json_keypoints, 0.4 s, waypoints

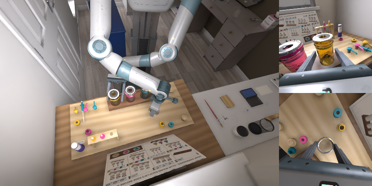R 598 44 879, 0 1 -100, 88 -48 0, 72. L 534 -215 907, 94 -10 -31, -10 -99 0, 82. Base. Camera 911 -105 1656, -49 6 -87, 2 100 5
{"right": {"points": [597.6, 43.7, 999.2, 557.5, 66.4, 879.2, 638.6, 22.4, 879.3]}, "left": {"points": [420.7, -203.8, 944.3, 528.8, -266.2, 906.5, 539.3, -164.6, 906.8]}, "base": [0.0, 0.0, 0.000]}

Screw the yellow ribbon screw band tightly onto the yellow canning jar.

{"right": {"points": [612.2, -20.3, 1077.7, 572.2, -31.6, 957.8, 651.3, -8.7, 957.6]}, "left": {"points": [420.6, -204.3, 944.1, 528.7, -266.7, 906.2, 539.2, -165.0, 906.6]}, "base": [0.0, -0.1, 0.000]}
